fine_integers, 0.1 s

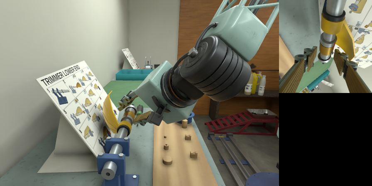R 909 363 121, 52 -67 -53, 71 0 71, 56. Base. Camera 833 904 347, 9 -96 -28, -100 -9 -1
90910,36299,12111,17235,12439,446,5568,0,0,0

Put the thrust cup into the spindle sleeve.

90903,36309,12095,17216,12425,439,5551,1,-11,-2
